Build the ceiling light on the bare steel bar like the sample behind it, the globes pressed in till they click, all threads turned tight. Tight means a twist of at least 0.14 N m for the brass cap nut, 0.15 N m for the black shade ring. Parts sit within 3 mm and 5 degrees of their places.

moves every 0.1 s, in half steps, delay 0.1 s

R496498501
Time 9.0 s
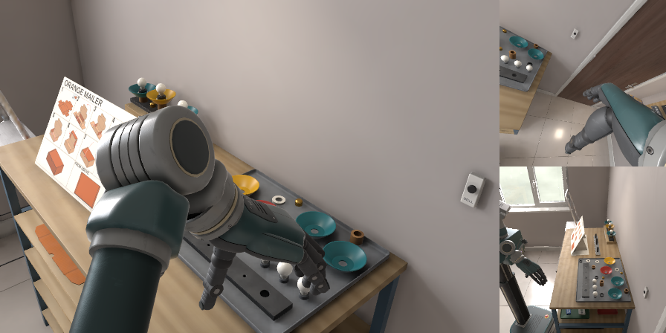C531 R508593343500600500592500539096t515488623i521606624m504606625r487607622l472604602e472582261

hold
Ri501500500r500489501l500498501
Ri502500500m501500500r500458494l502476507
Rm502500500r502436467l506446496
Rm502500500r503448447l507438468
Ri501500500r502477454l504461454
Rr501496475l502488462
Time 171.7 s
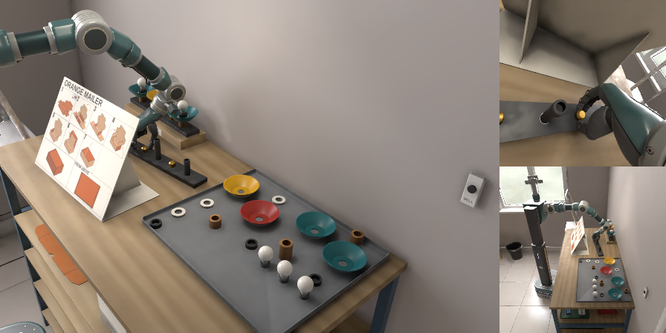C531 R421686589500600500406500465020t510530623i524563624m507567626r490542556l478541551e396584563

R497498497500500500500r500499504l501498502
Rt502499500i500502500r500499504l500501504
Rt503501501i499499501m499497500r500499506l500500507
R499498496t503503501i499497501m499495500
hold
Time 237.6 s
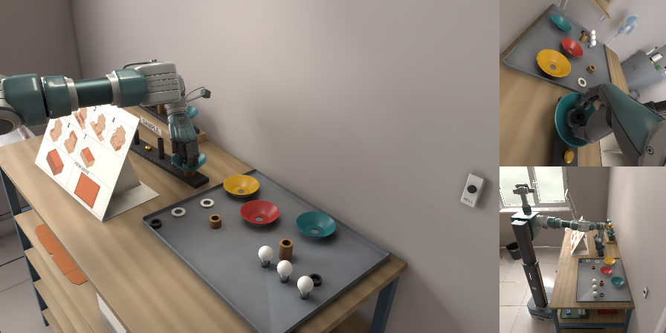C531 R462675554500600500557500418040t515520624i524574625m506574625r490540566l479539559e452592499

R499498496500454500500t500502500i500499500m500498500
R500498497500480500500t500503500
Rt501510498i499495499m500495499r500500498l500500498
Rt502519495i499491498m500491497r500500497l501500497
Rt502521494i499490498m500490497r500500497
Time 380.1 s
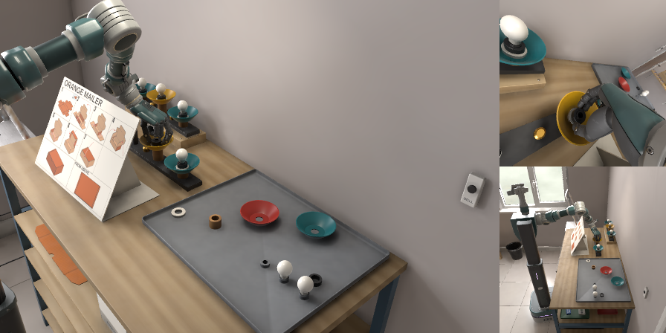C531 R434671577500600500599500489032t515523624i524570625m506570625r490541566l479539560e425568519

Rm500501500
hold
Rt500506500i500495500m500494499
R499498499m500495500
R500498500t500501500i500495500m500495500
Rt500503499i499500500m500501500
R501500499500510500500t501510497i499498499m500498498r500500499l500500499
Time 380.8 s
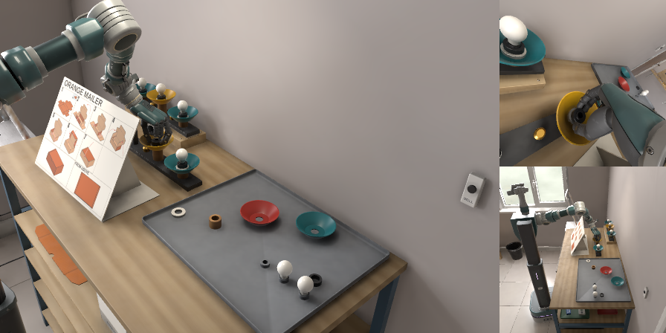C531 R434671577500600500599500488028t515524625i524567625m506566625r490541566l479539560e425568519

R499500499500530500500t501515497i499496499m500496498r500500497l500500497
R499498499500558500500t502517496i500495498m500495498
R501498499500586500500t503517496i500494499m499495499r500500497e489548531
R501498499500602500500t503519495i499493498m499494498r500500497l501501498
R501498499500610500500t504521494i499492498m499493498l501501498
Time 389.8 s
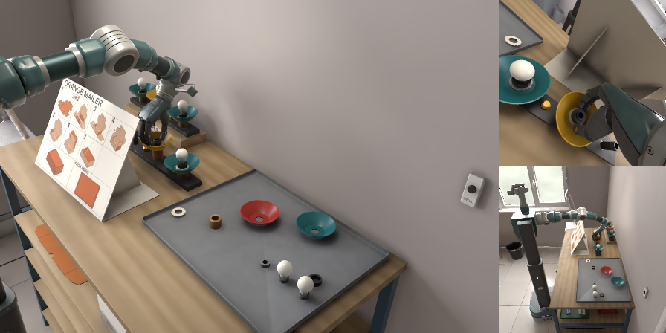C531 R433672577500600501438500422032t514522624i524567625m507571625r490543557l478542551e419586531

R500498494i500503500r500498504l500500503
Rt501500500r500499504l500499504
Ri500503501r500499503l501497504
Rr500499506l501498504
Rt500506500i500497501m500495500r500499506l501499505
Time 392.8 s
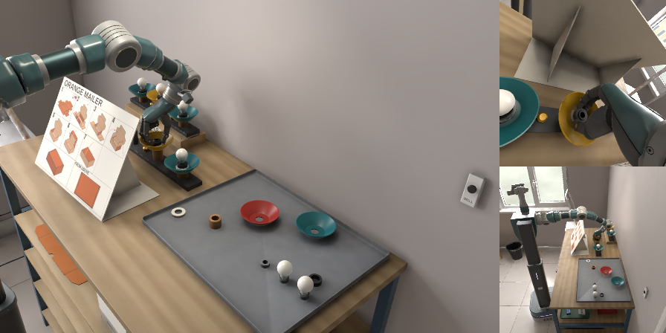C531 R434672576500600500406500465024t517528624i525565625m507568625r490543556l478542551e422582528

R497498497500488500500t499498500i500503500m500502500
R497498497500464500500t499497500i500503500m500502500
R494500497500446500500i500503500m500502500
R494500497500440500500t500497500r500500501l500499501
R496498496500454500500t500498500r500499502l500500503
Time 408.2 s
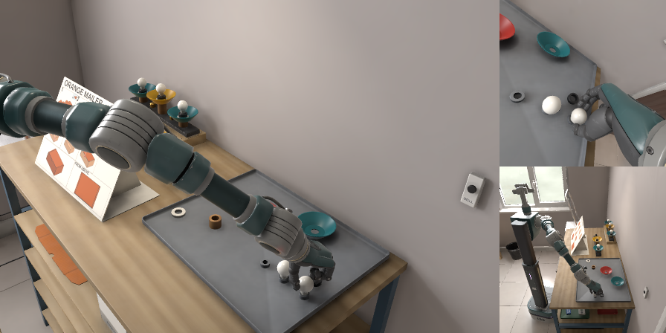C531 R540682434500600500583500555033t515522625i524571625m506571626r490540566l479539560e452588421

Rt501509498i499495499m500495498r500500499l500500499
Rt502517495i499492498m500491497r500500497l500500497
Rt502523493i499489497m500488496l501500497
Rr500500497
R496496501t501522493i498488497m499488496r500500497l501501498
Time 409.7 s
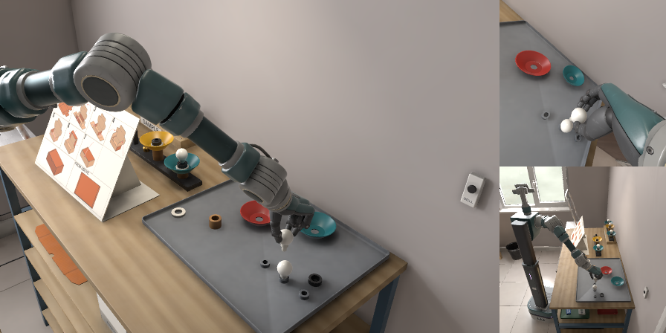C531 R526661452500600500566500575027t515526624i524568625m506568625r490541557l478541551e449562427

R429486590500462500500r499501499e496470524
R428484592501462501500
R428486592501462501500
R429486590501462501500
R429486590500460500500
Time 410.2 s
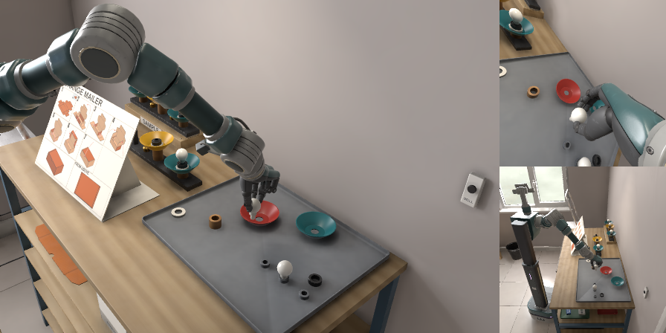C531 R508657476500600500537500593027t515526624i524568625m506568625r490542556l478542551e446552432

R429486590500462500500
R428486592501462501500
R428486592501462501500
R429486590500462500500
R429486590500462500500
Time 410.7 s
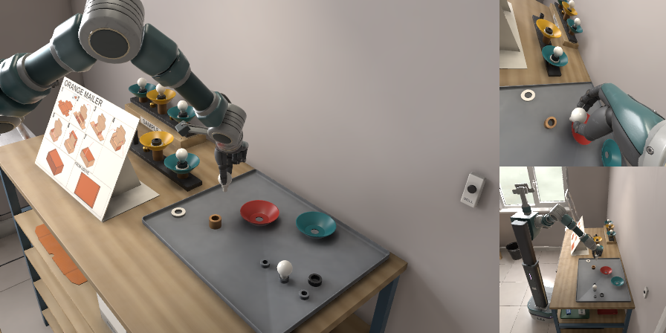C531 R490654500501600500502500600027t515526624i524568625m506568625r490542556l478542551e446547442

R429486590501462501500
R431486592501462501500
R431486592500462500500
R429486590500462500500e507506559
R428488592501462501500
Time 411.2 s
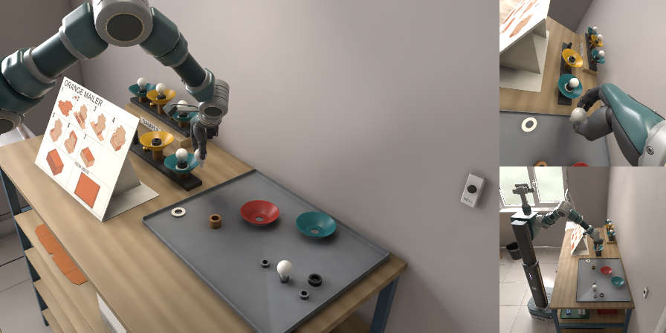C531 R473650524501600499468501595027t515526624i524568625m506568625r490542556l478542551e447544456

R429490590501462501500
R429496590500462500500
R429498590500462500500
R429502590501462501500
R431504589501462501500
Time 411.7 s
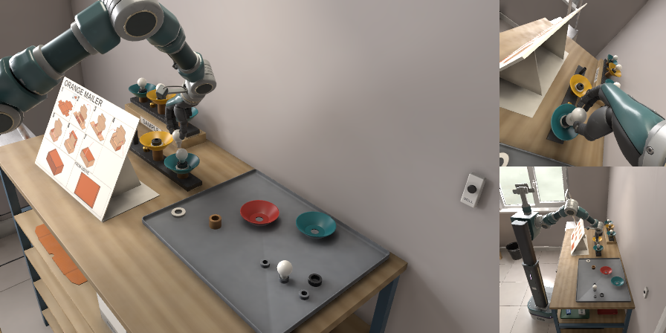C531 R453649551500600499434501575027t515526624i524568625m506568625r490542556l478542551e447548477

R431510589501462501500
R432514587500464500500
R439516580501466499500
R446516570503470500500
R461512549501478501500
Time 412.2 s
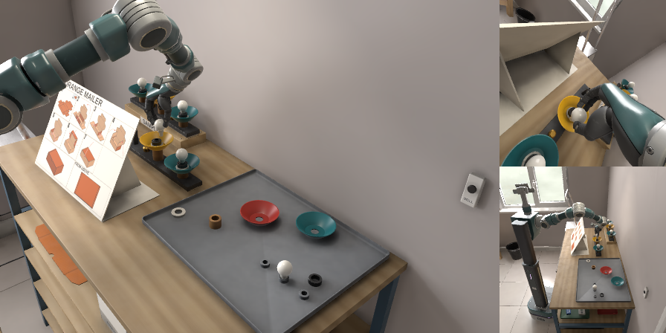C531 R436653574501600499414501550027t515526624i524568625m506568625r490542556l478542551e447561496

R476508527501488501500t500521494r500501500
R487500510503494500500
hold
hold
hold
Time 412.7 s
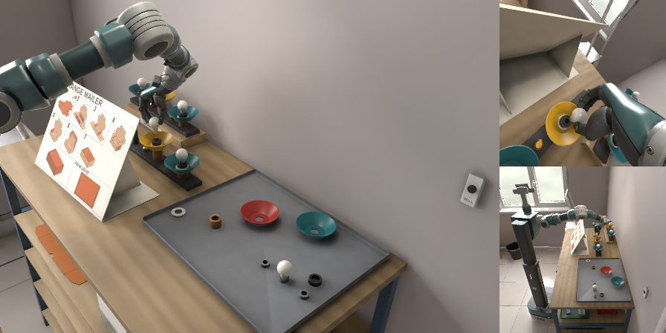C531 R433654578501600500411501545027t514526624i524568625m506568625r490543556l478542551e447565500

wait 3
R498498493t503521494
hold
hold
R499500496
hold
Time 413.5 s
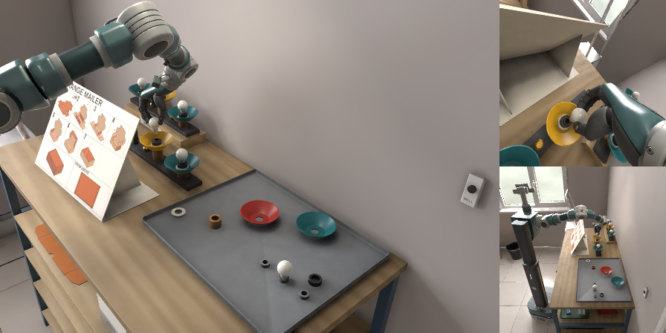C531 R433654577500600500411500545027t515526624i524567625m506568625r490543556l478542551e447565499

hold
R500502497493500499500
R499508499486500497500
R497516503480500495500
R497520506477500492500
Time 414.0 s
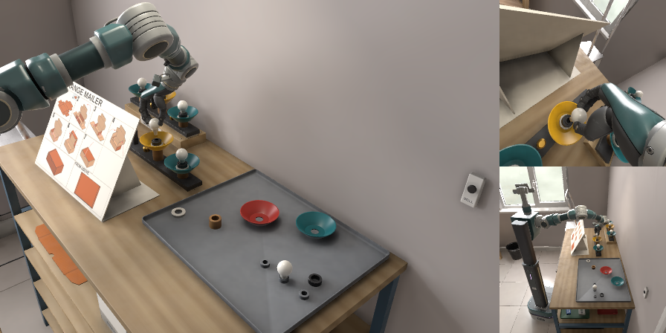C531 R433656577502600493411504545027t515526624i524567625m506568625r490543556l478542551e445567503

R497520503483500495500
R499516499
R499508499499500499500
R497502500501500499500
R499502499506500500500
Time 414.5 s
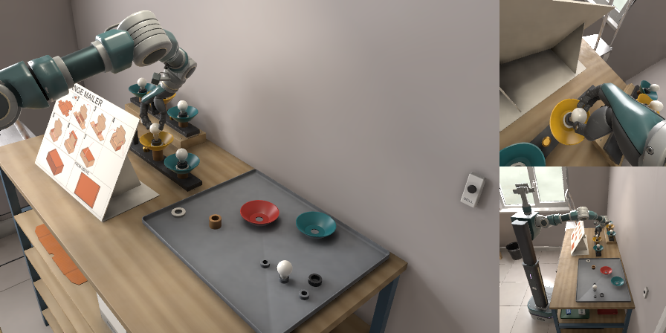C531 R433660579505598483411512544027t515526624i524568625m506568625r490543556l478542551e444571508

R500504494511500503500
R500500489519500507500
R500498483523500508500
R501500484520500505500
R501504487511500503500
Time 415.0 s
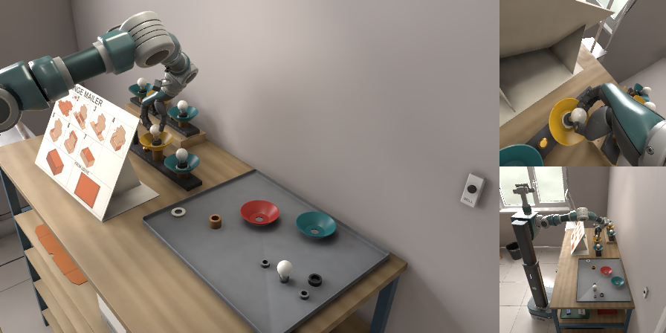C531 R433661578501600497411502545027t515526624i524567625m506568625r490543556l478542551e447570501

R500504492504500501500
hold
hold
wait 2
R500500497
R500502497t501515496i499492498m500492497
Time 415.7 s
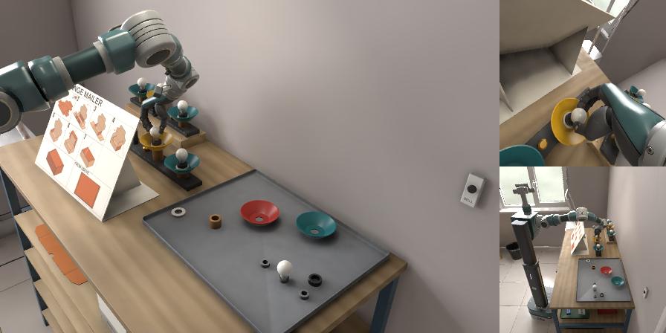C531 R434661577500600500411500545027t515526624i524567625m506568625r490543556l478542551e448570501

R499502496t500505499i500497499m500497499
Rt500499500i500501500m500501500
Rt500499500i500502500
Rt500499500i500502500m500502500
Rt500498500i500503500m500503500
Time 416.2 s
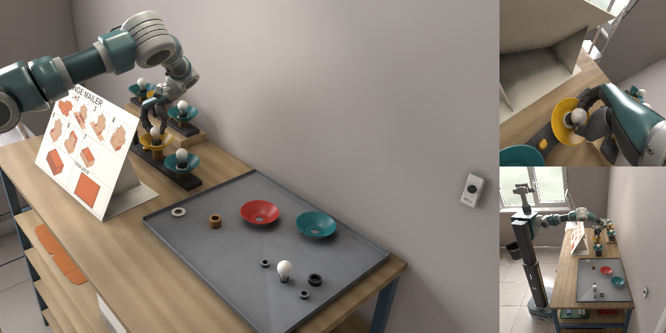C531 R434662577500600500411500545031t515523625i524569625m506569625r490543556l478542551e448570501

Rt500497500i500504500m500504500
Rt500497500i500503500
R497498497r500499502l500499501
Rr500498506l501498505
Rr500499504l500499504
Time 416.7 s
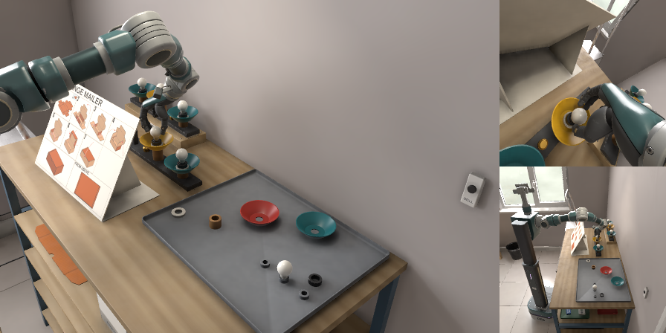C531 R433662577500600500411500545039t515520625i524573625m506574625r490542558l478540552e448570501

R500490497r500497504l500500505
R500480497t500504500i499498500m500497500r500499506l501499505
R499474496t500506500i499496500m500495500
R499474496m500495500l501499503
R500482497t500505500i500496500m500495500
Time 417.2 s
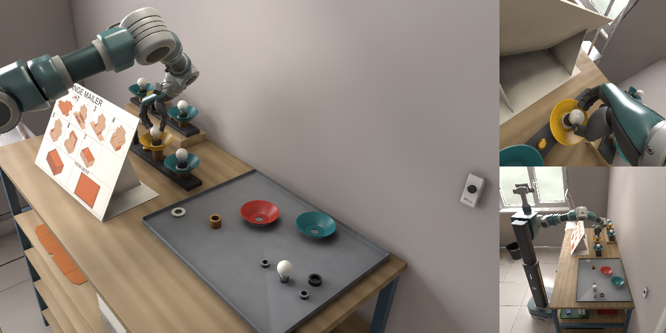C531 R434658577500600500411500545032t515524625i523570625m506570625r490540566l479539559e447568500

Rt500505500i500496500m500495500
Ri500496500
Rt500505500i500494500m500495500
Rt500504500i500491500m500495500
Rt500504500i500496500m500495500
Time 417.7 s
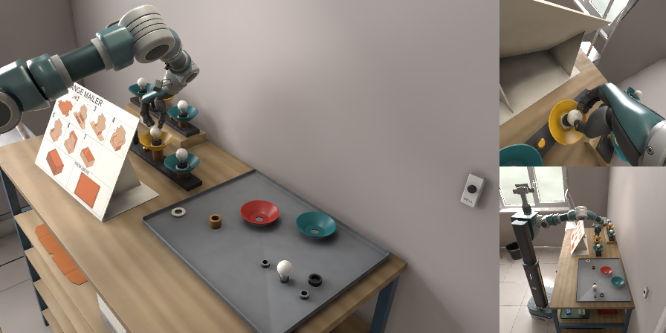C531 R434657577500600500411500545018t515530625i523564625m506563625r490540566l479539560e447567500

Rt500505500i500496500m500495500
Rt501505499m500497499
Rt503524491i498488496m500489495r500500498l500500498
Rt500504499i500499500m500498499r500500499l500500499
Rt501517493i499492497m500492496r500500498l500500498
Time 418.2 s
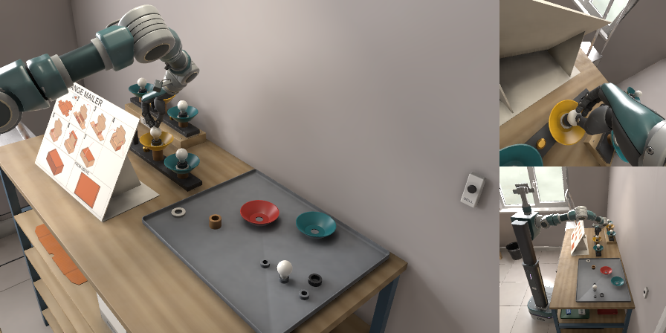C531 R434657577500600500411500545000t516545621i523554624m506554623r490540565l479539559e447567500

R499500496t499492503i501502501m500504502r500500501l500500501
R499504496t500499501i500499500m500500501
R499512496t499491503i500502501m500504502
R499520496t499491503i500501501
R499526496t499490503m500502501
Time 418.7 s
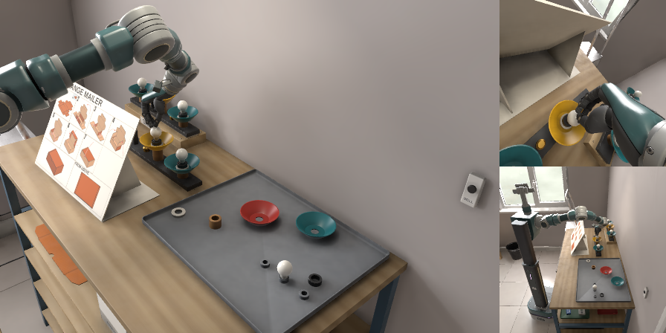C531 R433657577500600500411500545000t516544622i523556625m506555624r490540566l478539559e447567500

R501534496t499489503
R501540496t499488504
R501542496t499486504
Rt499485504
Rt499483504
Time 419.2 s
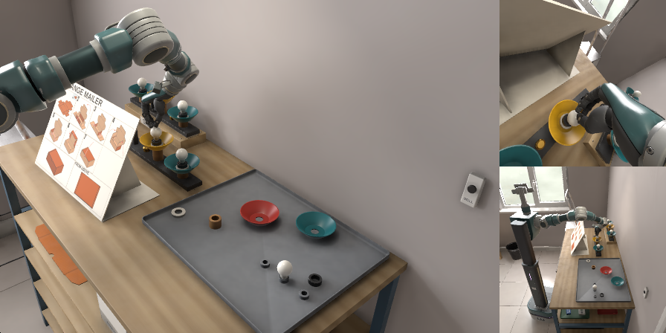C531 R434657577500600501411499545000t515544622i523557626m506557625r490540566l478539560e448569501

Rt499482505
R500538494t499481505
R500530494t498479505
R500522494t498474505i500504500m500503500
R500514494t498468504i500508500m500507500
R501506493t498471504i500503500m500503500
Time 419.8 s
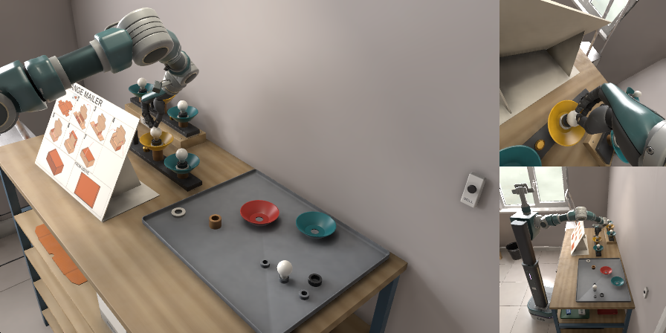C531 R433657577500600501411500545001t516541623i523557626m506557625r490540566l478539560e447568501

Rt500494499i500506500m500508502
Rt501504498i500509500m500513501
Ri500512500m500516500
Rm500509500
Ri500504500m500502500
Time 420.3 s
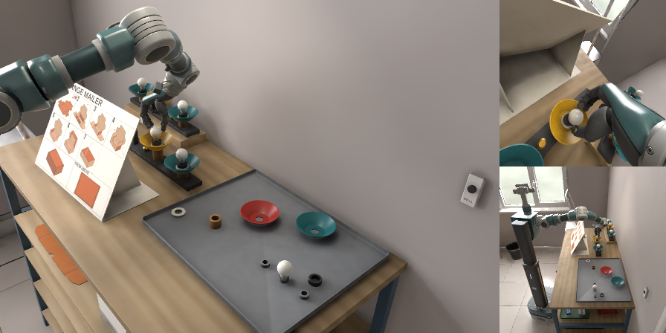C531 R434658577500600500411500545037t515519625i523570626m506573626r490540566l478539560e447567500

Rm500498500
R499506496
R499516496
R499520496
R500518497
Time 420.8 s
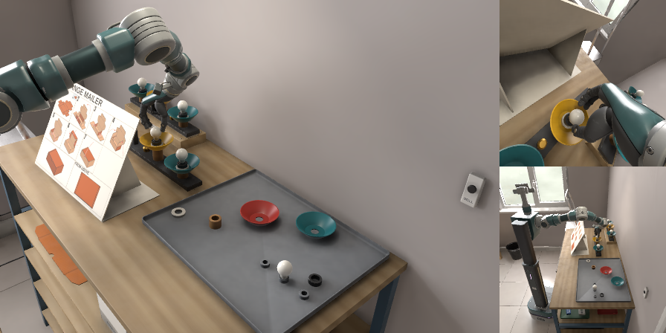C531 R434660577500600500411500545040t515519625i524574626m506574625r490540566l478539560e448568500

R500510497
R499504496
hold
Rt500504500i500496500m500497500
Rt500506500i500494500m500495500
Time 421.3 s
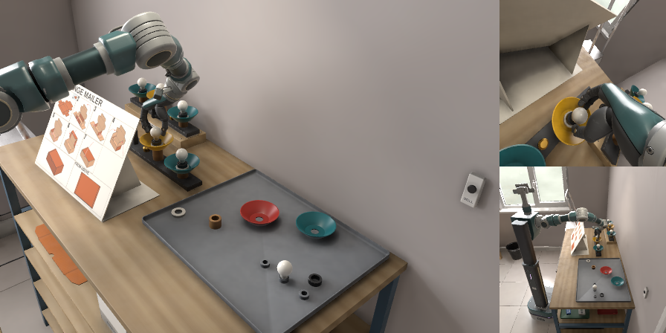C531 R434663577500600500411500545040t515519625i524574626m506574625r490540566l478539560e448570501

Ri500494500m500495500
Rt500505500i500496500m500495500
Rt500508498i500496499m500497499r500500499l501500499
Rt501516495i499492497m500493497r500500497l501500497
Rt502523493i499488497m500490496
R497496497i498489497r500500497
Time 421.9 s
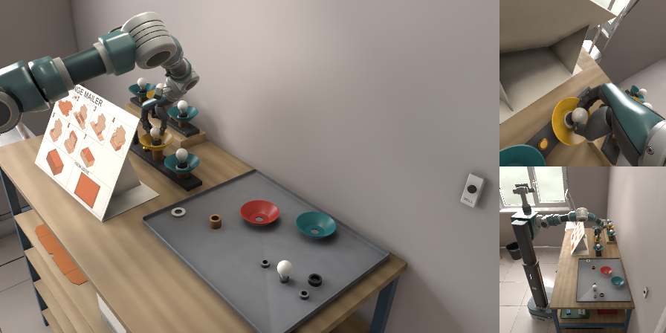C531 R434663577500600500411500545030t515525624i524569626m506570625r490540565l479539559e448570501

R497494497t502522494i498488497m500489496r500500497l501501497
R497492497
Rr500500497
Rt502522493r500501497l500500498
hold
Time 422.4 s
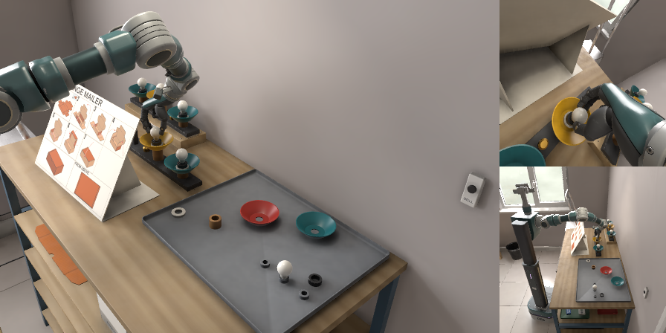C531 R434663577500600500411500545029t515525624i524568625m506569625r490540560l479540554e448570501

R500492497r500501497l500500498
hold
Rt501517496i499491498m500492498
R497496497t500506499i500497499m500497499r500500501
R497498497t500499500i500501500m500501500l500500501
Rt500499500
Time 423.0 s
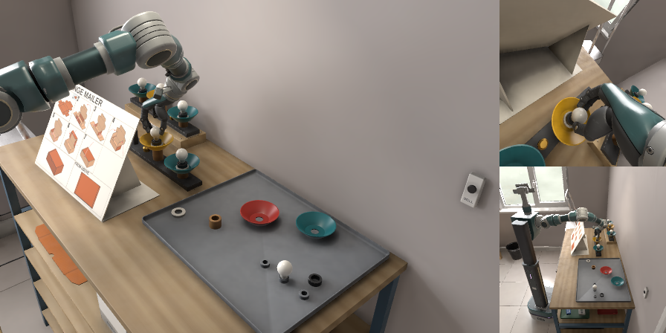C531 R434663577500600500411500545030t516524625i524568625m507570625r490541557l479540552e448570501

Rt500499500i499502500m500502500
R499500496500498500500t500499500i500503500m500503500
Rt500495500i500506500m500506500r500500501l500500501
Rt500494500m500504500r500499504l500500503
Rt499496500
Rr500499503l500500503
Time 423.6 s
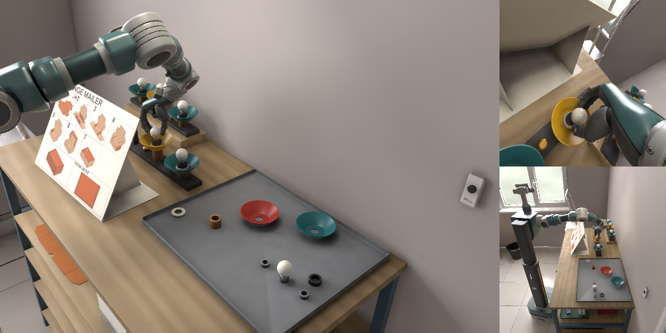C531 R433663577500600500410500544041t516519625i524575626m507575625r490541560l478540554e448571501

Rr500500502l500500503
Rr500500502l500500502
R500498494r500500502l500500502
Rr500500502
Rr500500502l501499502
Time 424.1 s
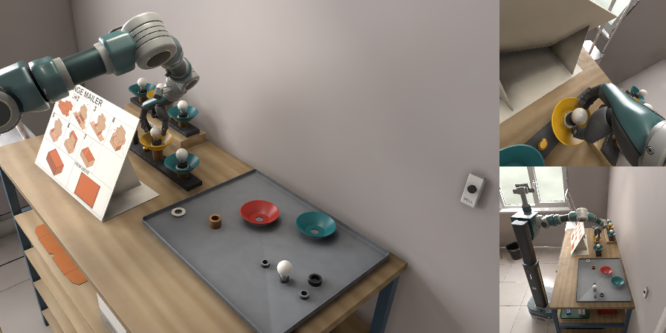C531 R434663577500600500410500544044t515517625i524576626m507576625r491540564l478540558e448570501

Rl501499501
hold
R500492497
R500482497
R501466493
R504450484500498500500
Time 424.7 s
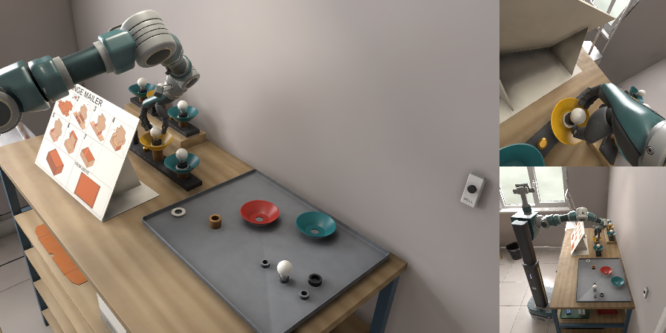C531 R434660577500600500410500544044t515517625i524576626m507576625r491540566l479539560e448569501

R516448469500496500500i500501500m500501500
R532466444500490500500
R544484426500486500500
R552496414500484500500
R555502409500484500500
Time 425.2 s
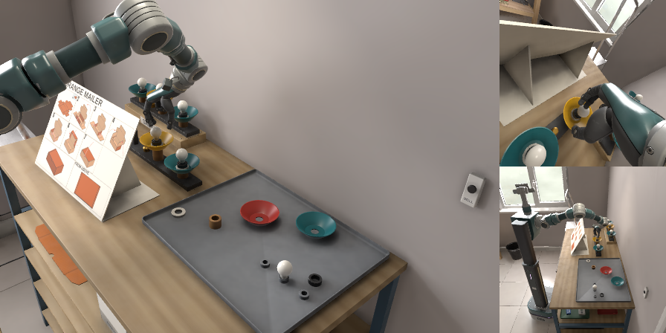C531 R442652564500600500407500537044t515517625i524576626m507576625r491540566l479539560e448560494

R556506407500484500500
R555510409500484500500
R555512409500482500500e512504470
R555514409499482499500e512508473
R555514409499484499500
